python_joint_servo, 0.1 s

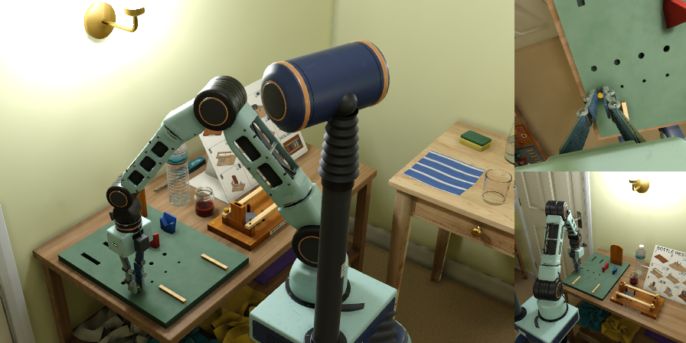R joints -19 33 3 109 -3 37 24, 462 174 831, 0 0 -100, 0 -100 0, 13. Torso joints 309. Base. Camera -569 975 1964, 53 -66 -53, -78 -62 0
arm.servo_j([-0.337, 0.576, 0.056, 1.911, -0.046, 0.653, 0.421])
arm.gripper.move(0.013)
torso.move(0.309)
base.move(0.000, 0.000, 0.000)

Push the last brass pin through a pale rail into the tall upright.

arm.servo_j([-0.336, 0.557, 0.057, 1.910, -0.045, 0.673, 0.419])
arm.gripper.move(0.000)
